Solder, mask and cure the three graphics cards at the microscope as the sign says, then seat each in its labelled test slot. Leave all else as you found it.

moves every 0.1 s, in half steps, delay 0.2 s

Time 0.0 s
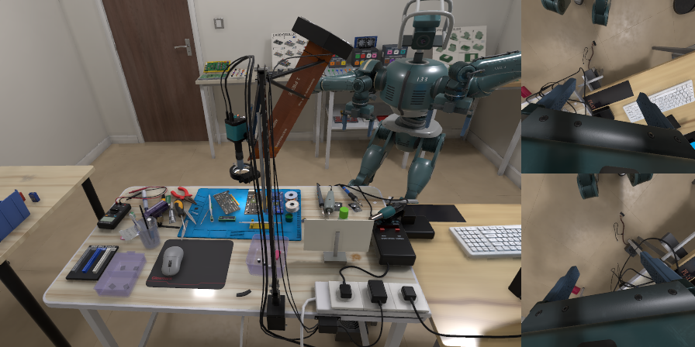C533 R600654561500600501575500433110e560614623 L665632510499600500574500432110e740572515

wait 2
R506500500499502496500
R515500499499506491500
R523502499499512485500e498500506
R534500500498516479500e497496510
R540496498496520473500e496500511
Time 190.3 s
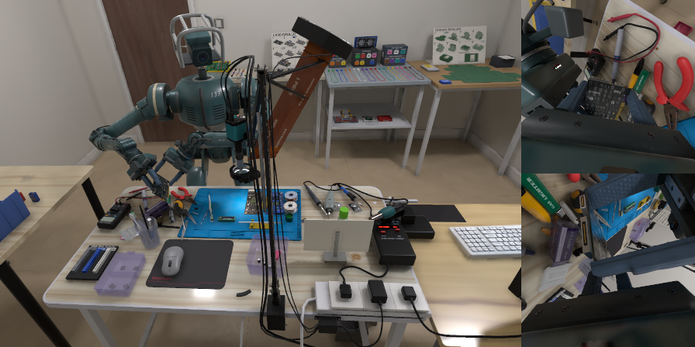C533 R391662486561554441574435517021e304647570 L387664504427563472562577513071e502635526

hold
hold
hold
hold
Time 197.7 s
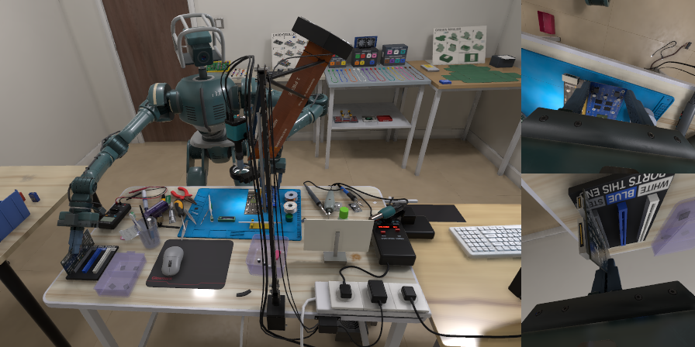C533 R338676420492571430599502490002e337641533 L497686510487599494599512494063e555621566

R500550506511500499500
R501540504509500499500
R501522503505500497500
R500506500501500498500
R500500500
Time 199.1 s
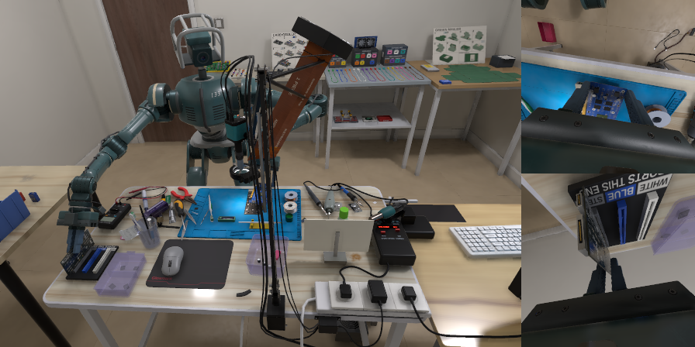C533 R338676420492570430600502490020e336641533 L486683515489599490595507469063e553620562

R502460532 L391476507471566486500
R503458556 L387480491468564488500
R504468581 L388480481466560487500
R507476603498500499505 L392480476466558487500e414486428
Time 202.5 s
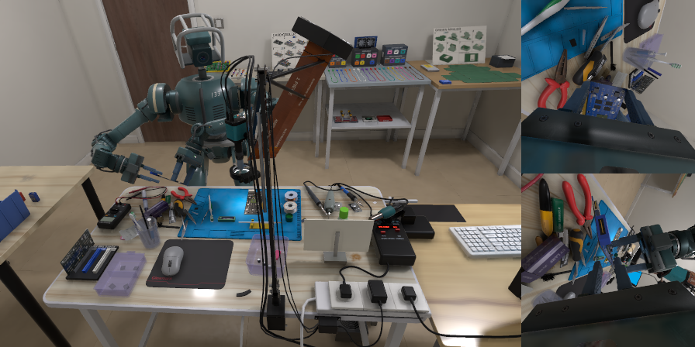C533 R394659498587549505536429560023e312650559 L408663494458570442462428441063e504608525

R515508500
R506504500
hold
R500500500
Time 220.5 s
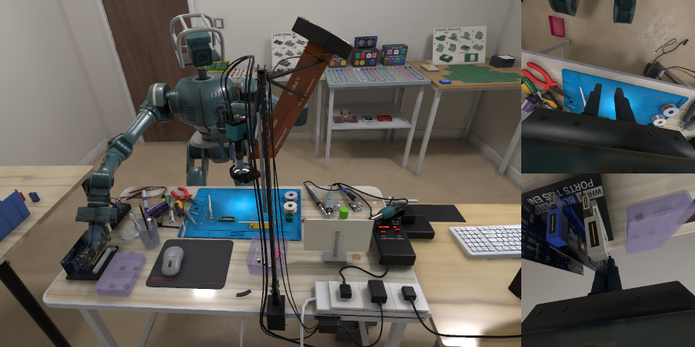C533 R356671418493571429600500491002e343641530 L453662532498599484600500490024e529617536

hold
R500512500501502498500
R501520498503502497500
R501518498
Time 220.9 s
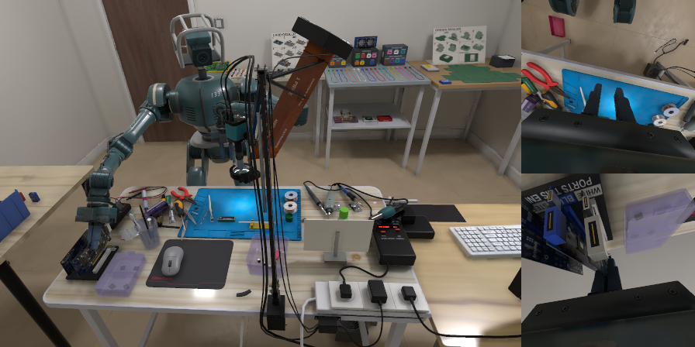C533 R356672418493571430600499490002e343642530 L453662532498599484600500490024e529617536

R501510498
R498508499
R500506500
R500504500
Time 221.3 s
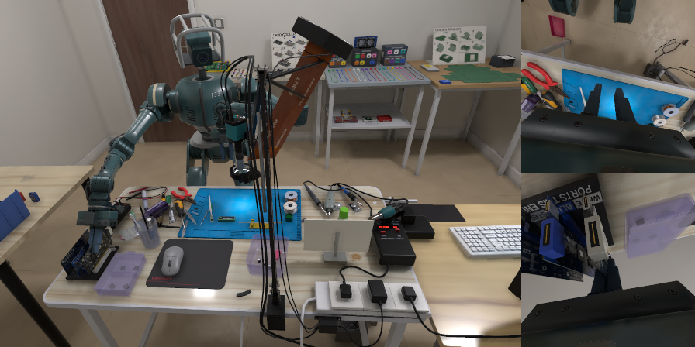C533 R356675418494572431599499490002e345642530 L453662532498599484600500490024e529617536

R500504500
hold
hold
R500500500
R501498498
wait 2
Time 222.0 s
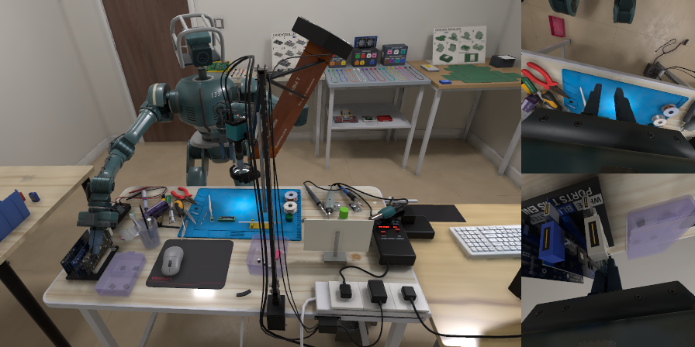C533 R356676418494572431599499490002e345642530 L453662532498599484600500490024e529617536

R500502500
R500504500
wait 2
R500512500
R500518500503500499500
R499526502504500499500
R499534504506502500500
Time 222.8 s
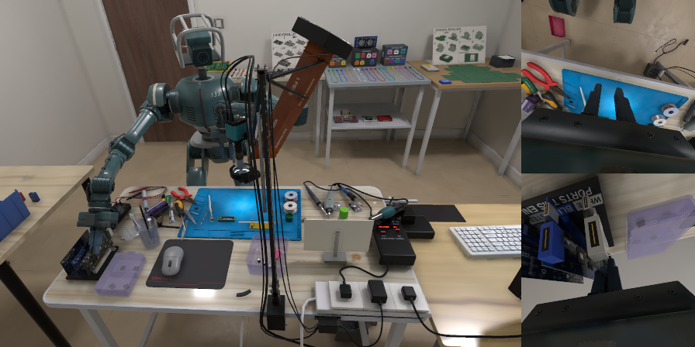C533 R356676418494572431599499490002e345642530 L453662532498599484600500490024e529617536

R499544504
R500552506509500499500
R499560508511500497500
R499564508
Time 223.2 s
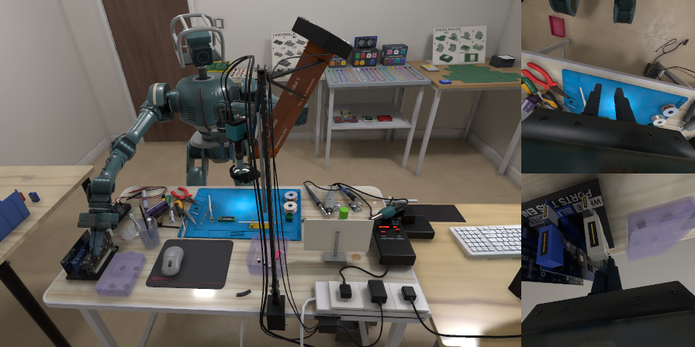C533 R356677418494572431600499490002e346642529 L453662532498599483600500490024e529617536

hold
R498564508
R498564508513502498500
hold
hold
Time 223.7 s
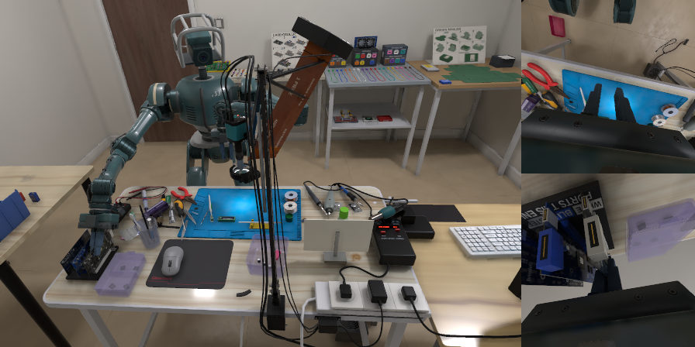C533 R356678418494572430600499490002e347643529 L453662533498599483600500490024e529617536

R498554506511500499500
R498542506509500499500e499502502
R499526504505502497500e493498502
R500510500501502498500e495500503
R502502501
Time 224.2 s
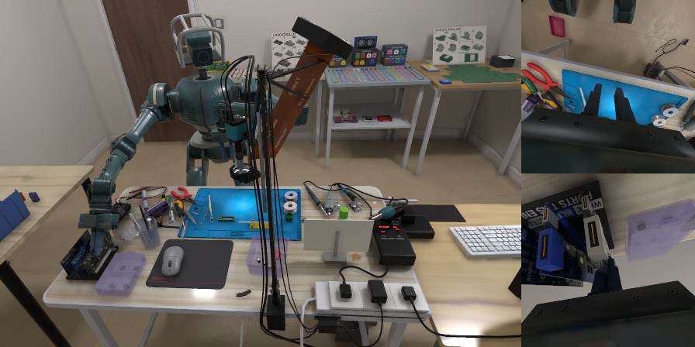C533 R356678418494572431600499490002e345642530 L453662532498599483600500490024e529617536

R502498501500500500500
hold
hold
R502498501499500497518
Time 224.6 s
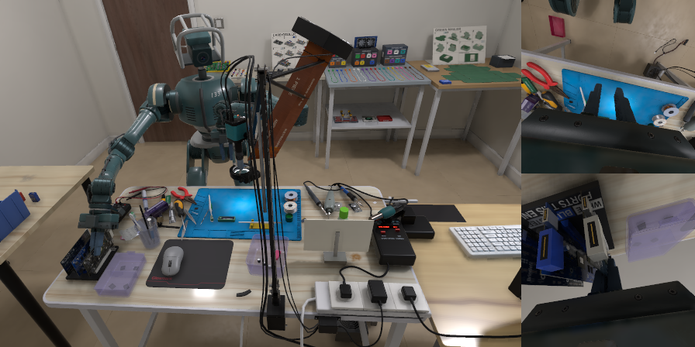C533 R356678418494572431600499490002e345642530 L453662532498599484600500490024e529617536

hold
R500500500500502500500
R498500499
R499494502
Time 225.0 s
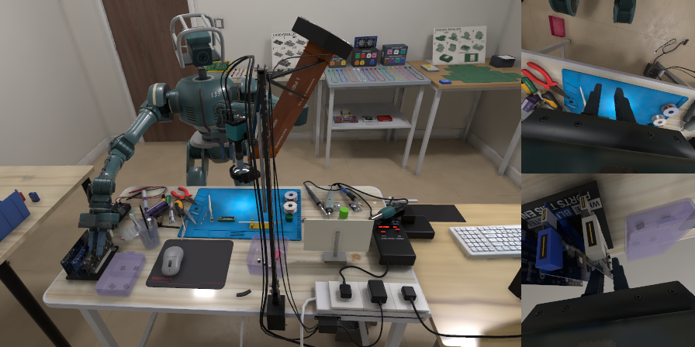C533 R356677418494572430599498490020e345642530 L453662532498599484600500490024e529616536

R498482506
R500468513
R501454523
R501454544
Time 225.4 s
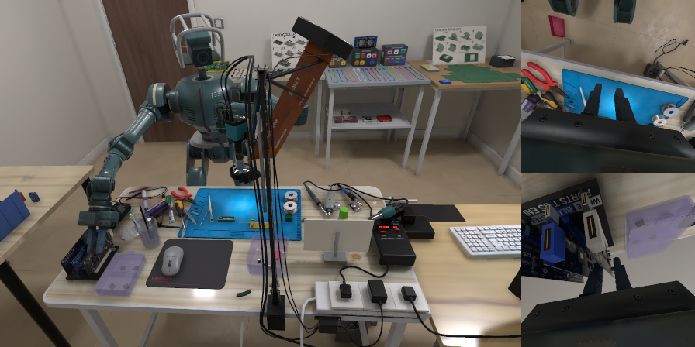C533 R356673419494572430599498489020e342642531 L453662532498599484600500490024e529616536

R500466571503498499500
R499478596506498500500
R498488617506500500500
R500494626507500498500e421510569
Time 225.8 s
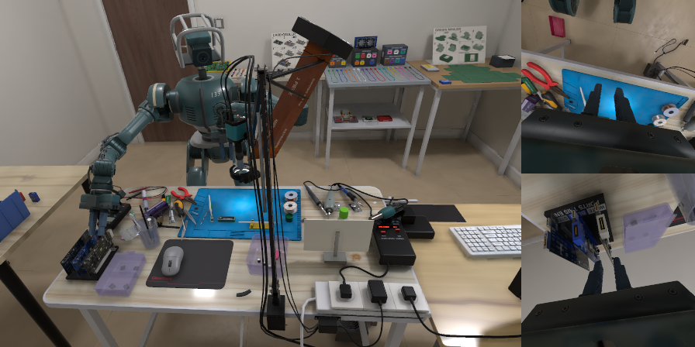C533 R356665434494573432600499490020e329644539 L453662532498599484600500490024e529617536

R499498630509498499500
R500504630515498500500
R502510631521496498500
R504516633526494498500
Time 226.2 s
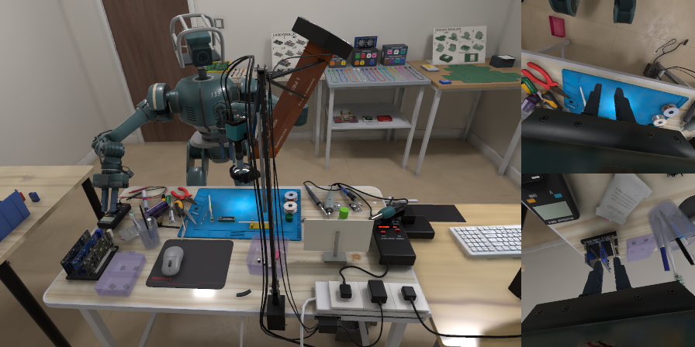C533 R356665463495577437600499491020e314646554 L453662532498599484600500490024e529617536

R506522634532494498500
R508526635537494497500e463476549
R508526635537492497500
R506526634536492499500
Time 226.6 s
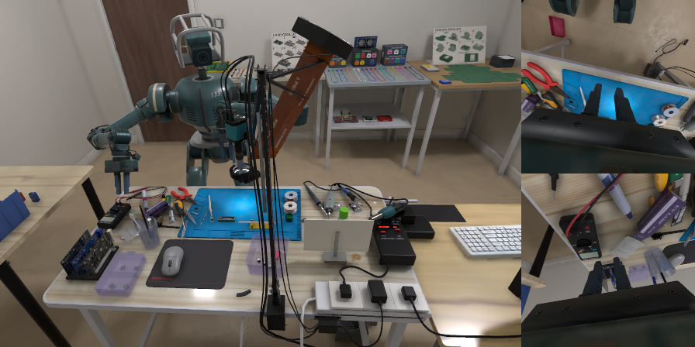C533 R357669492498589455600499495020e304642566 L453662532498599484600500490024e529617536

R506524626534494498500
R505518604528494498500
R504514573521496498500
R503508543513498498500
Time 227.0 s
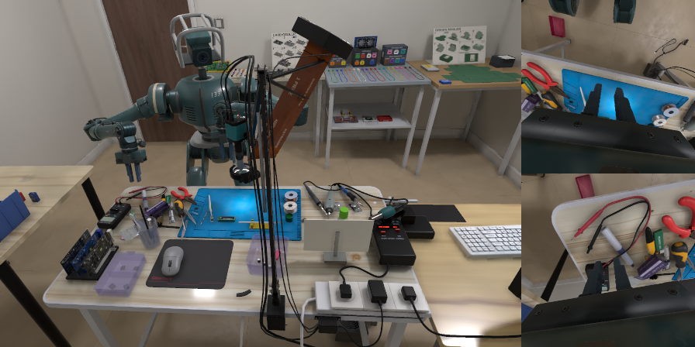C533 R357673519501597477600499500020e298636577 L453662532498599484600500490024e529617536

hold
hold
R500502500
hold
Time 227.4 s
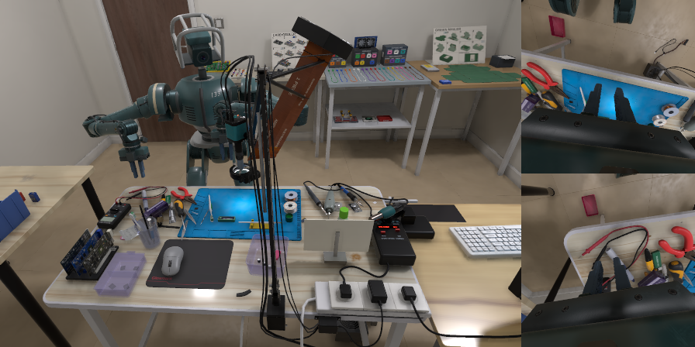C533 R358674525502598482600499501020e297634579 L453662532498599484600500490024e529617536

hold
B500503499
B500507498
B500510496
B500513495
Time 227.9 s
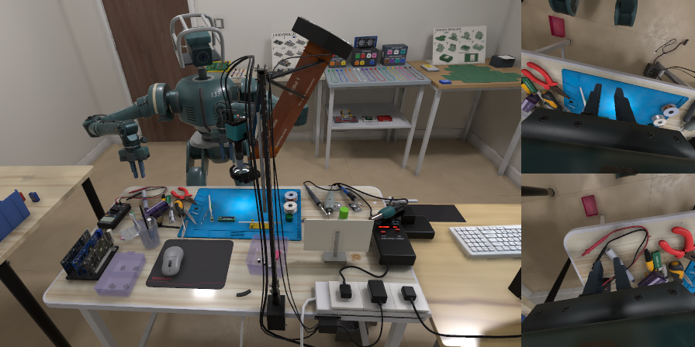C533 R358674525502598482600498501020e299634579 L454662532498599484599500490024e530616535

B499516494
B499519493
B499522492
B500525491
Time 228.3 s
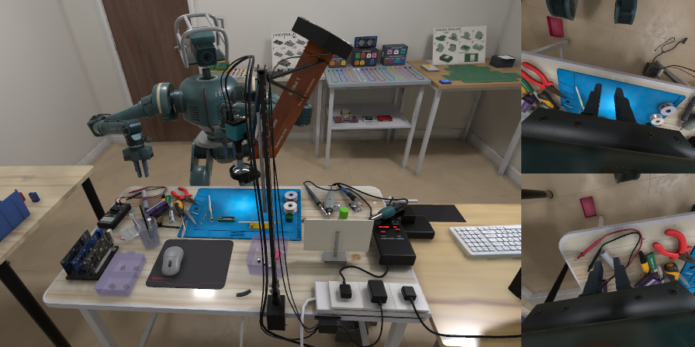C533 R363674526501598482600498499020e305634582 L459662532498599484599500488024e535616534

B500527491
B500529490
B499531489
B499533488
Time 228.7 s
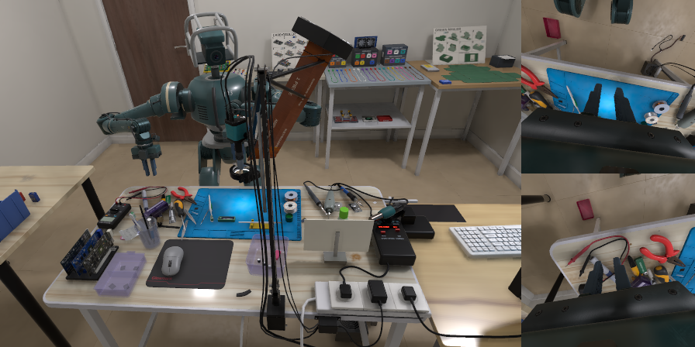C533 R372674528501598482600498496020e316634585 L468662531497599484599500486024e545616531

B499534487
B500536487
B500537487
B499538486
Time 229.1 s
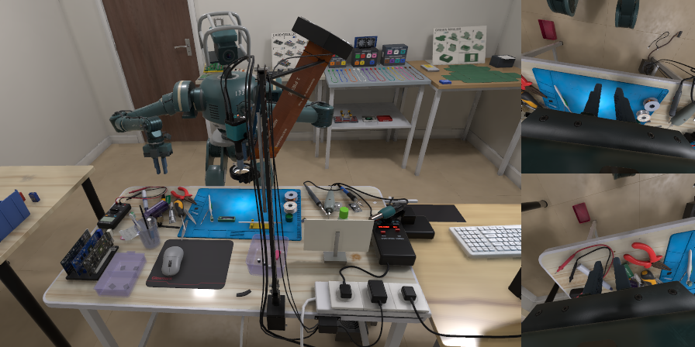C533 R384674531500598482600498493020e330634590 L480662530497599484598500482024e557616526

B499538486
B499538486
B499538486
B500538486
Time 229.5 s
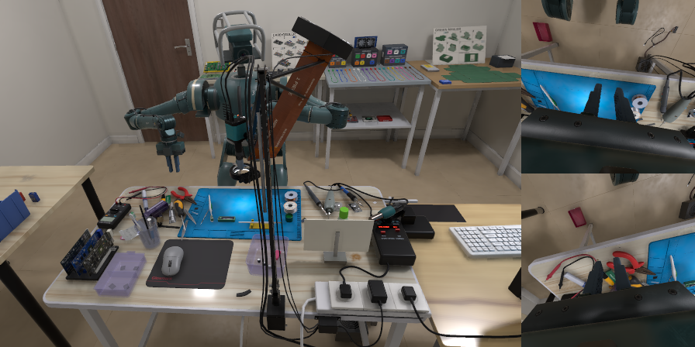C533 R398674533499598482599498488020e346634595 L493662528496599484597500478024e570616521

B500537487
B499536488
B499534488
B499533488
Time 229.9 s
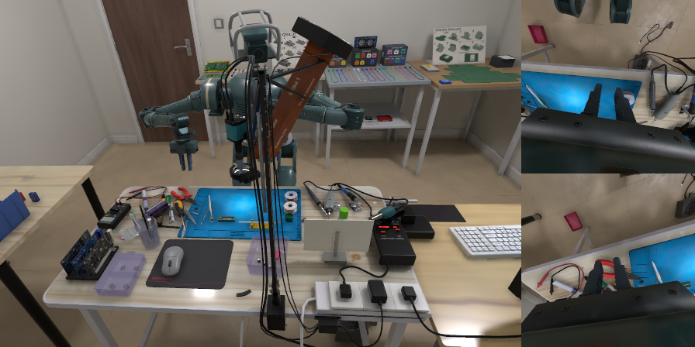C533 R411674534499598482599499484020e362634598 L506662525495599484596500474024e583617516

B500531488
B500529489
B499527490
L500500500 B499525491
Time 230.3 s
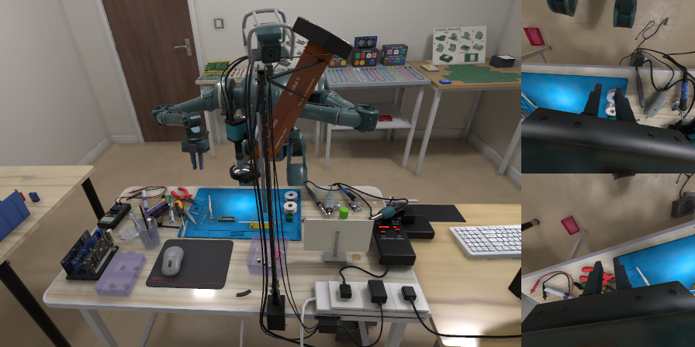C533 R423674535498598482598499481020e376634601 L517662523495599484595500470024e593616510

B500522492
B500519493
B500516495
B499513496
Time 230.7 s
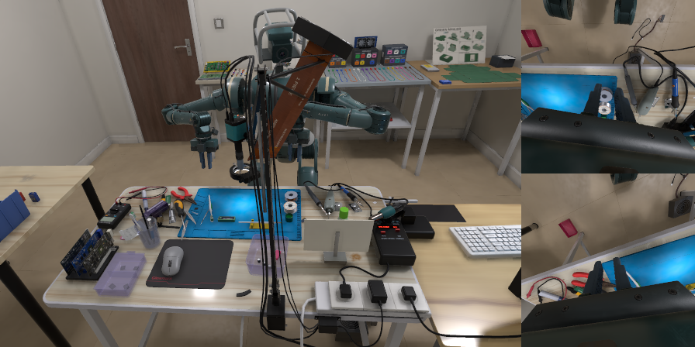C533 R431674536497598482598499478020e386634602 L526662520494599485595500467024e601617506

B499509496
B500506497
B500503499
hold
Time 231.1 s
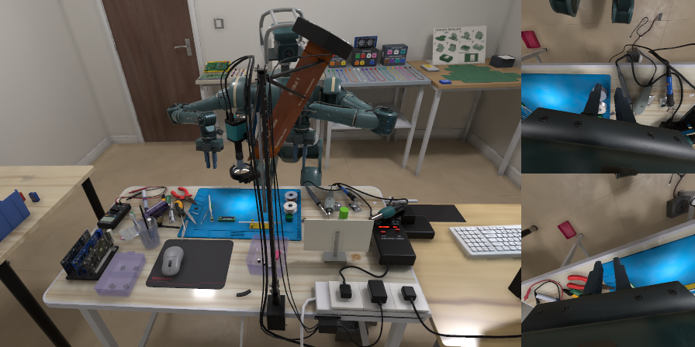C533 R435674536497598482597499477020e390634603 L530662519494599485594500466024e604617505

hold
hold
hold
L512500483500498500500
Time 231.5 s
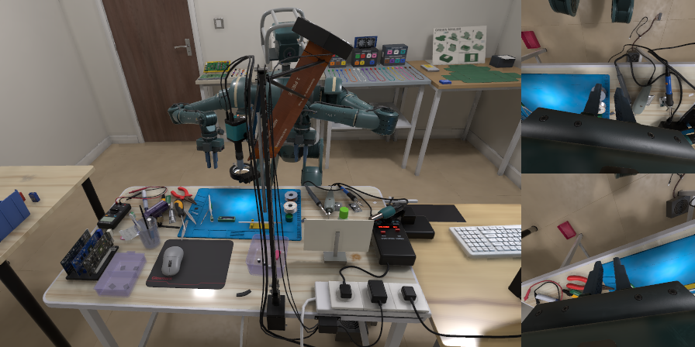C533 R436674536497598482597498477020e390634603 L530662519494599485594500466024e604617505

L527498462502496501500
L545498432502494501500
L560498410502492501500
L571498397503492499500
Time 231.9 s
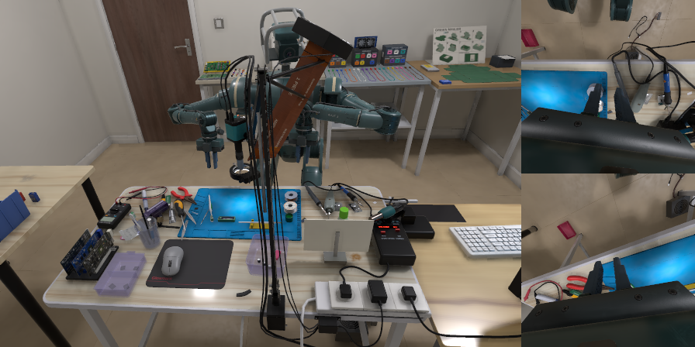C533 R436674536497598482597498477020e390634603 L534662513494599485595501468024e612617508

L575496390503492499500
L576496388502490501500
L576498388502490501500
L576498388503490499500e514494509
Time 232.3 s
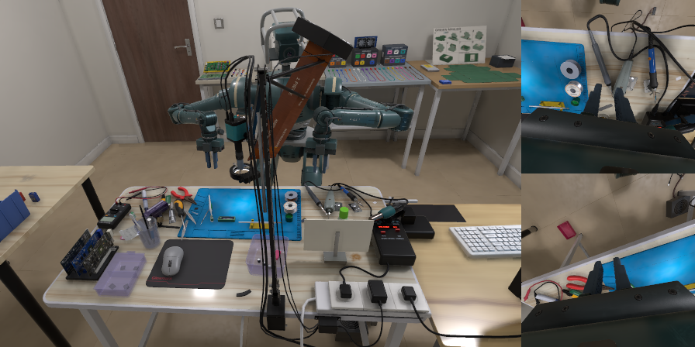C533 R436674536497598482597498477020e390634603 L550661490495599487597501474024e625618516

L574496387503490499500
L574496387501490498500
L573496389500490500500
L570496392502490501500
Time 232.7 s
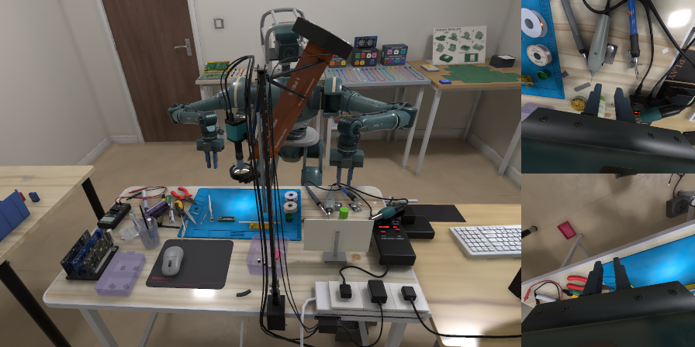C533 R436674536497598482597499477020e390634603 L567660465496599489598502482024e626618517

L563498400501492498500
L547498425501494498500
L530496453
L512496476498498499500
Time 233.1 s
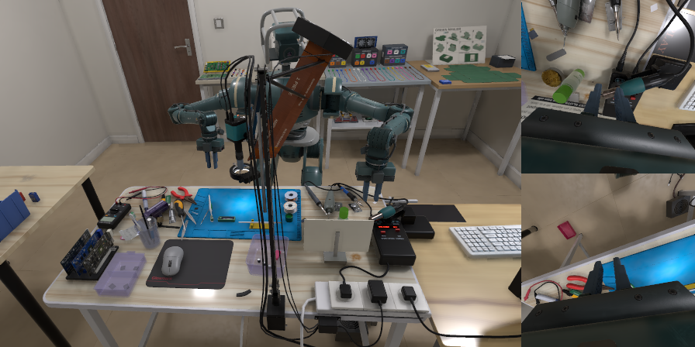C533 R436674536497598482597499477020e390634603 L582660443497600491599502488024e619617512

L501498492
hold
L498500499
hold
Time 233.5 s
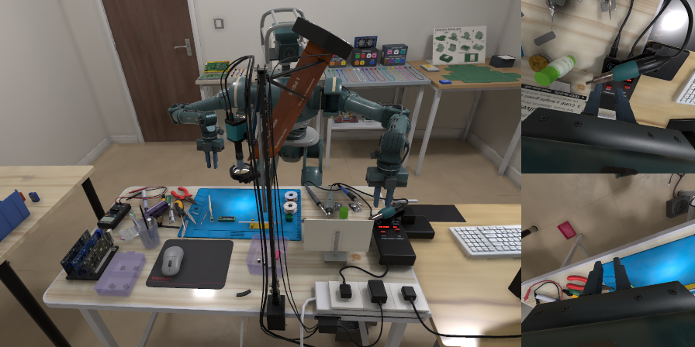C533 R436674536497598482597499477020e390634603 L585659438497600491599502490024e617617511

hold
L498500499
hold
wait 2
L502510486
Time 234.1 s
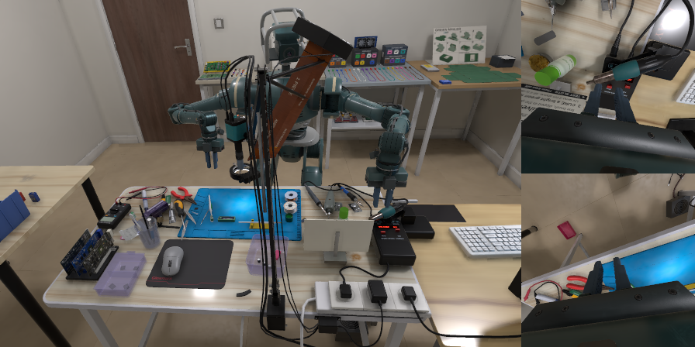C533 R436674536497598482597498477020e390634603 L584659438498600491599502490024e617617511

L503520470503500499500
L504536453504500499500
L506550447
L506560460503500499500
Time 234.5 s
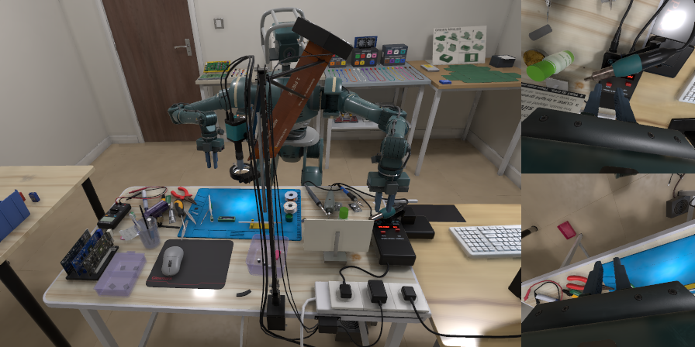C533 R436674536497598482597499477020e390634603 L585664432498600493599502490024e610618507

L505562478
L503556490
L501546498
L497530501
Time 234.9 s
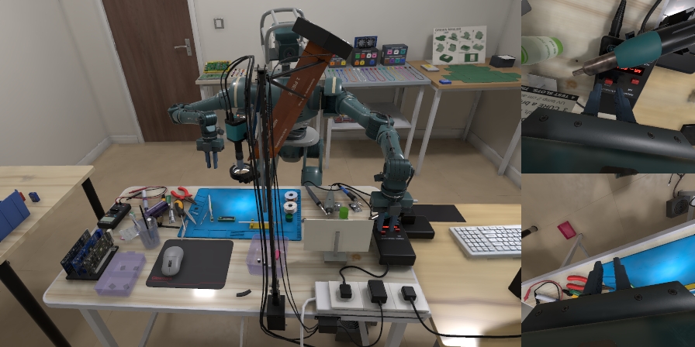C533 R436674536497598482597499477020e390634603 L586677426498600494599501490024e600623503

L500516500
L500510500e502496501
hold
hold
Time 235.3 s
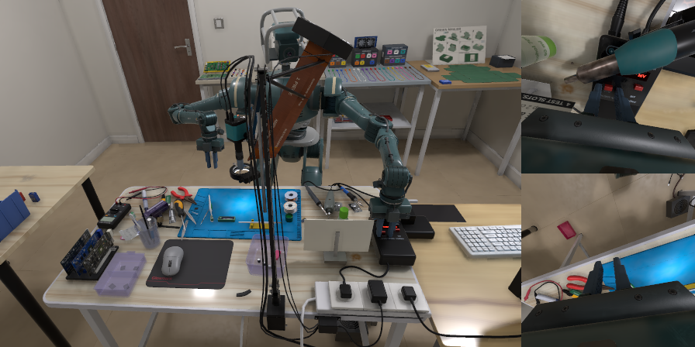C533 R436674536497598482597498477020e390634603 L586680426498600493599501490024e600624503

hold
L500504500
L500498500
L500496500
hold
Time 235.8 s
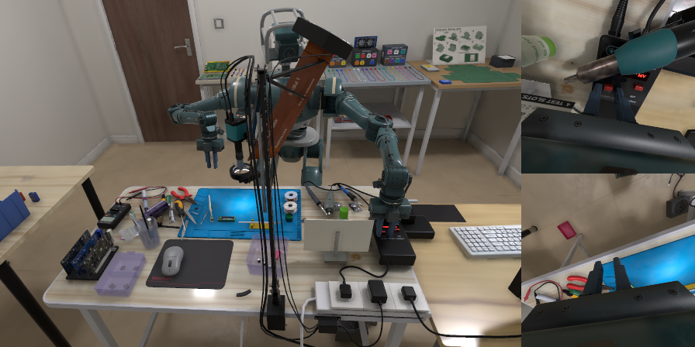C533 R436674536497598482597499477020e390635603 L586680426499600494599501490024e600623503

hold
L500500500500500500476
hold
hold
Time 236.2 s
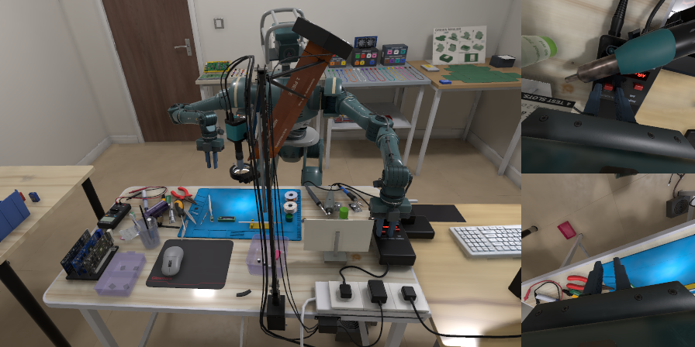C533 R436674536497598482597499477020e390635603 L586680426498600494599501490021e600623503

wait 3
L502504501
L504512501
L505518506502500501500
L504520514504500499500
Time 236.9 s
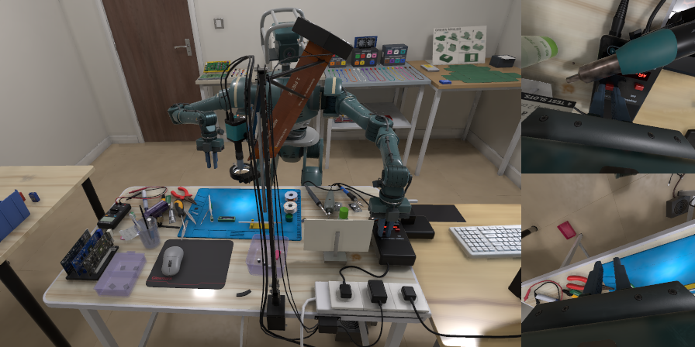C533 R436674536497598482597498477020e390635603 L586680426498600494599501490013e600623503

L505520523509500499500
L507518525511500499500
L506516521511500499500
L505508512
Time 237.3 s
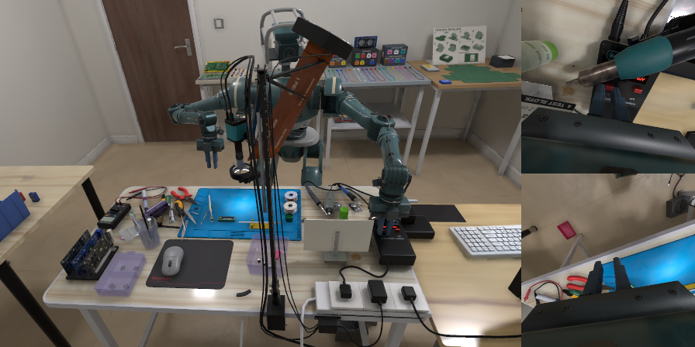C533 R436674536497598482597498477020e390635603 L586680429498600496599502490013e603624504

L503502503
L503500503
hold
hold
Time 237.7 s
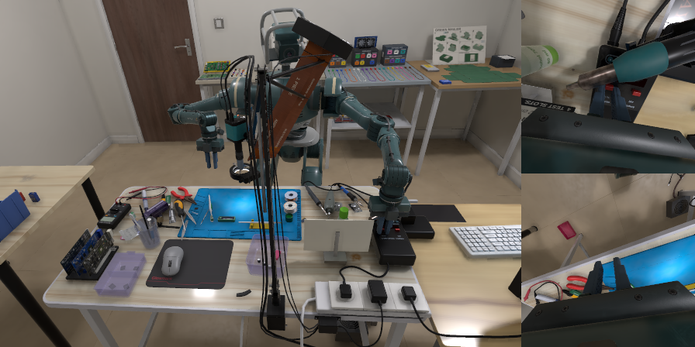C533 R436674536497598482597499477020e390635603 L586680429498600498599502490013e601623504

L503498503503500499511
hold
hold
hold
L500494500
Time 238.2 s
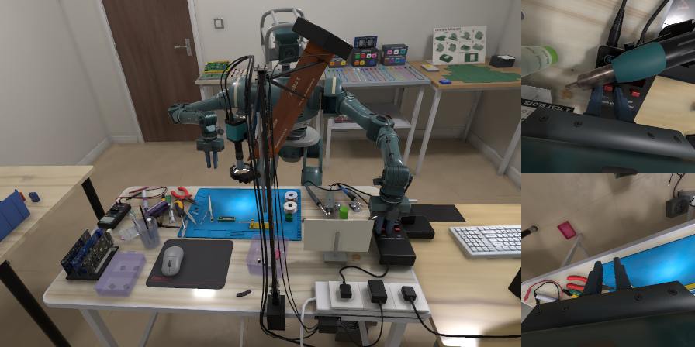C533 R436674536497598482597499477020e390635603 L587680430498600499599501490024e601623504

L501482498
L499466496
L499450496
L493440502496500501516
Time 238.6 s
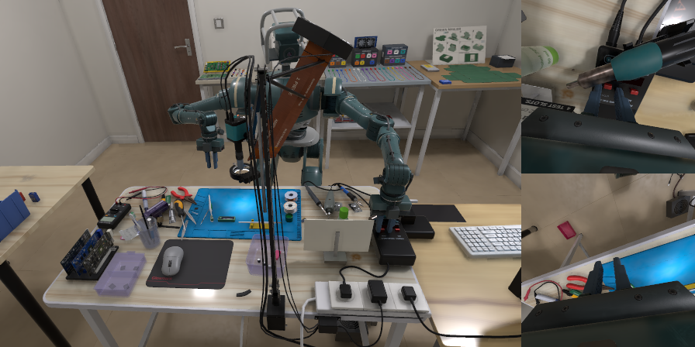C533 R436674536497598482597499477020e390635603 L587677429499600500599501490024e600621503

L484442512491500501500
L474450523489500501500
L464460535487500502500
L463470537487500502500e551492525
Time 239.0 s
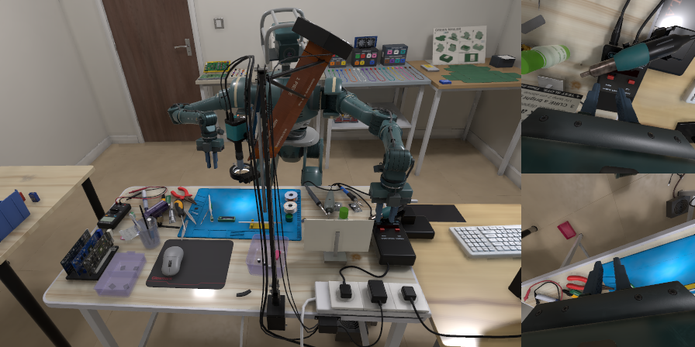C533 R436674536497598482597498477020e390635603 L584664431498600495599501490039e607617506

L472482529489500501500e534492517
L484492518494500500500
L493498508
hold
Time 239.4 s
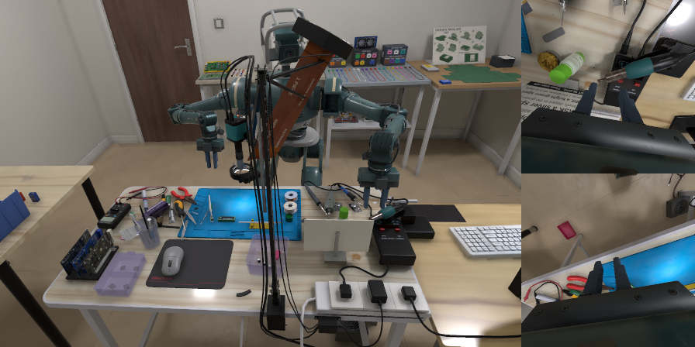C533 R436674536497598482597498477020e390634603 L577658438498599485599501490040e616616510

L500500500
hold
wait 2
L503500499
hold
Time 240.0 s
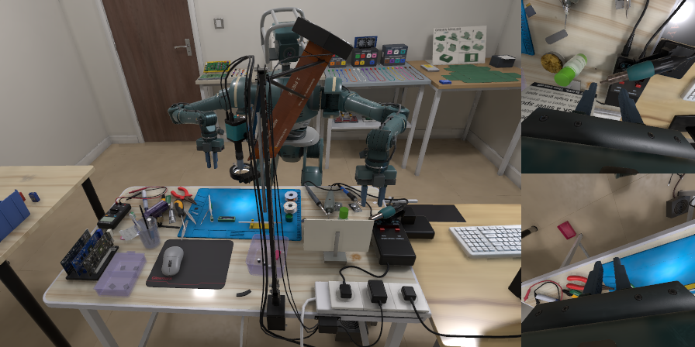C533 R436674536497598482597499477020e390634603 L577658438497599485599501490040e616616510

hold
hold
hold
hold
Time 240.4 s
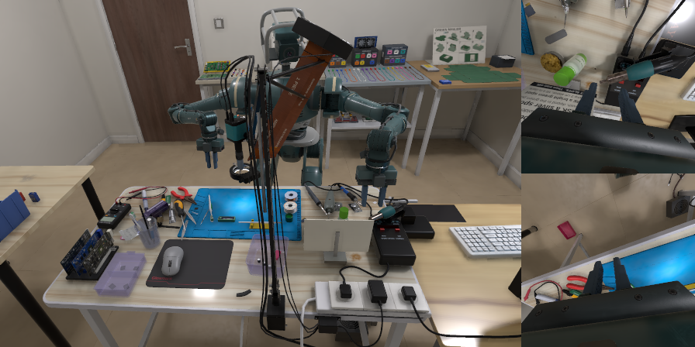C533 R436674536497598482597499477020e390634603 L577658438497599485599501490040e616616510

hold
hold
hold
hold
